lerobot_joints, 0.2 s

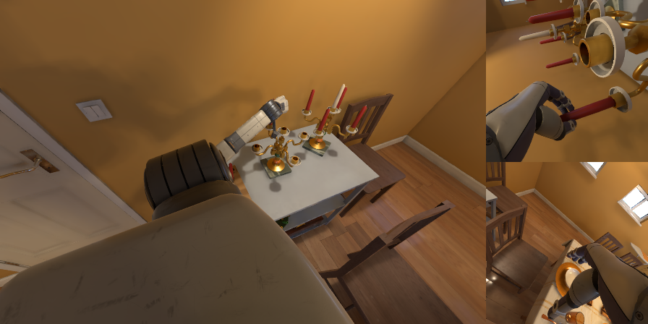R joints 56 77 -29 120 -105 86 -146, 487 -364 1315, 1 1 -100, 100 3 1, 96, tips 15 -12 123, 21 106 124, 4 106 125, -13 107 122, -28 104 102. L joints 6 41 19 86 1 -46 -33, 528 715 1105, 6 87 -49, -100 7 -1, 13, tips 15 -32 124, 23 -60 125, 7 -60 125, -10 -42 56, -22 -42 51. Torso joints 894. Base. Head 66 50. Camera 81 71 1601, 26 59 -77, 92 -40 0
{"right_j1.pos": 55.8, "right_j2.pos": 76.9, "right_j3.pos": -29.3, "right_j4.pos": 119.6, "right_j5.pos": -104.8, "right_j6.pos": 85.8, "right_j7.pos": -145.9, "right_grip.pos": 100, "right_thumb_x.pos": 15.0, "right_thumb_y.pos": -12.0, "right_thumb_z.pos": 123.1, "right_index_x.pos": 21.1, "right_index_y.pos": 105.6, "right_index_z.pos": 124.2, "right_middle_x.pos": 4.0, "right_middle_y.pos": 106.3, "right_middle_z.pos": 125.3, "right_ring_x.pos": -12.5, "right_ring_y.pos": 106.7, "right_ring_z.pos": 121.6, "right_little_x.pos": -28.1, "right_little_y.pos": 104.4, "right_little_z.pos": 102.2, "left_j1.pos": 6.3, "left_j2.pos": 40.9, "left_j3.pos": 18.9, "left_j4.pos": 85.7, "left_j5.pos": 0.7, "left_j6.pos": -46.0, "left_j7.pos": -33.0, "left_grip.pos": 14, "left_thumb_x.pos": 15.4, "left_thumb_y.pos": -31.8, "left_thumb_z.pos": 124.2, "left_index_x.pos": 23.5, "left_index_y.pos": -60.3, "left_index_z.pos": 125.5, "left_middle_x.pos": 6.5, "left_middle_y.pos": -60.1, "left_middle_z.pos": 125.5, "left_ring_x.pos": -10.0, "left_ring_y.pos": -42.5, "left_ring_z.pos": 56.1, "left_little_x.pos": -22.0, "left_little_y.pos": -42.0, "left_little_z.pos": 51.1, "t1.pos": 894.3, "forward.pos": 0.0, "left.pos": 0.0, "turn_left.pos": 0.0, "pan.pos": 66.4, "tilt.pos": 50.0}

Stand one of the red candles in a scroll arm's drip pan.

{"right_j1.pos": 55.9, "right_j2.pos": 76.7, "right_j3.pos": -29.4, "right_j4.pos": 119.5, "right_j5.pos": -104.9, "right_j6.pos": 86.0, "right_j7.pos": -145.9, "right_grip.pos": 100, "right_thumb_x.pos": 14.9, "right_thumb_y.pos": -12.0, "right_thumb_z.pos": 123.1, "right_index_x.pos": 21.1, "right_index_y.pos": 105.6, "right_index_z.pos": 124.3, "right_middle_x.pos": 3.9, "right_middle_y.pos": 106.3, "right_middle_z.pos": 125.3, "right_ring_x.pos": -12.6, "right_ring_y.pos": 106.7, "right_ring_z.pos": 121.6, "right_little_x.pos": -28.2, "right_little_y.pos": 104.3, "right_little_z.pos": 102.2, "left_j1.pos": 6.4, "left_j2.pos": 40.8, "left_j3.pos": 18.8, "left_j4.pos": 85.2, "left_j5.pos": 0.5, "left_j6.pos": -45.7, "left_j7.pos": -32.9, "left_grip.pos": 0, "left_thumb_x.pos": 15.5, "left_thumb_y.pos": -40.1, "left_thumb_z.pos": 122.0, "left_index_x.pos": 22.8, "left_index_y.pos": -55.8, "left_index_z.pos": 124.2, "left_middle_x.pos": 6.1, "left_middle_y.pos": -55.7, "left_middle_z.pos": 123.5, "left_ring_x.pos": -10.5, "left_ring_y.pos": -41.9, "left_ring_z.pos": 56.5, "left_little_x.pos": -21.6, "left_little_y.pos": -42.0, "left_little_z.pos": 51.3, "t1.pos": 894.3, "forward.pos": 0.0, "left.pos": 0.0, "turn_left.pos": 0.0, "pan.pos": 66.3, "tilt.pos": 50.0}
